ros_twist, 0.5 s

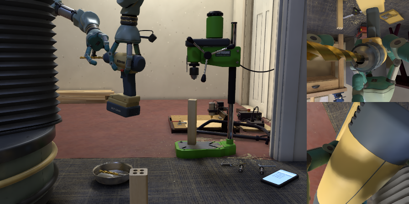R 501 -172 419, 1 15 -99, -100 -1 -1, 56, tips 0 -30 148, 33 23 147, -29 23 147. L 497 -51 457, -20 -75 -64, 93 6 -36, 71, tips 0 44 147, 37 -22 147, -38 -22 146. Camera -153 -961 458, 70 70 -16, 70 -71 -1

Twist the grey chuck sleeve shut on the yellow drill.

right_twist: {linear: {x: 0.000, y: 0.000, z: 0.000}, angular: {x: 0.00, y: 0.00, z: 0.00}}
right_gripper: {position: 0.041}
right_thumb: {thumb_x: 0.000, thumb_y: 0.000, thumb_z: 0.000}
right_index: {index_x: 0.000, index_y: 0.000, index_z: 0.000}
right_middle: {middle_x: 0.000, middle_y: 0.000, middle_z: 0.000}
left_twist: {linear: {x: 0.000, y: -0.039, z: -0.001}, angular: {x: -0.13, y: -0.01, z: 0.06}}
left_gripper: {position: 0.072}
left_thumb: {thumb_x: 0.000, thumb_y: 0.000, thumb_z: 0.000}
left_index: {index_x: 0.000, index_y: 0.000, index_z: 0.000}
left_middle: {middle_x: 0.000, middle_y: 0.000, middle_z: 0.000}
